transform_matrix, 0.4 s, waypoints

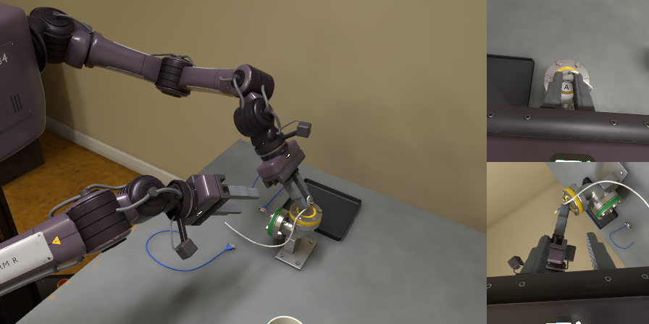R 624 94 207, 57 74 -36, -54 0 -84, 50. L 719 212 157, 66 -8 -75, -13 -99 -1, 14. Camera 819 -459 722, -28 76 -58, 92 39 7
right matrix: 0.622 -0.539 0.568 0.624 -0.674 0.000 0.739 0.094 -0.398 -0.842 -0.363 0.207; gripper: 0.050
left matrix: 0.744 -0.129 0.655 0.719 -0.102 -0.992 -0.080 0.212 0.660 -0.007 -0.751 0.157; gripper: 0.014

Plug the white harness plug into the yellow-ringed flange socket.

right matrix: 0.623 -0.549 0.557 0.625 -0.670 -0.006 0.743 0.095 -0.404 -0.836 -0.371 0.207
left matrix: 0.753 -0.129 0.645 0.717 -0.104 -0.992 -0.077 0.212 0.650 -0.009 -0.760 0.161; gripper: 0.000
